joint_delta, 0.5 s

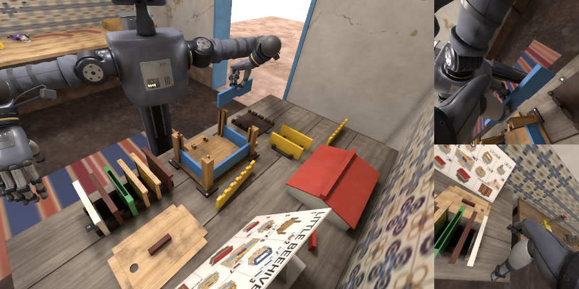R joints 1 87 18 120 78 -76 30, 456 -406 223, 0 0 -100, 100 0 0, 96, tips 15 -12 123, 21 106 124, 4 106 125, -13 107 122, -28 104 102. L joints 62 89 -45 126 143 -109 -120, 254 308 228, 9 -32 -94, 97 26 0, 6, tips 16 -35 124, 23 -56 125, 7 -56 125, -10 -43 56, -22 -41 51. Torso joints 632. Base. Camera 932 -188 635, -63 38 -67, 49 87 4

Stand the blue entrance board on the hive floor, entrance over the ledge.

R500499499500499500499500t500500500 L581239450495447582726494t501490496i499505499m499505498r500500500l501501500 B500500500
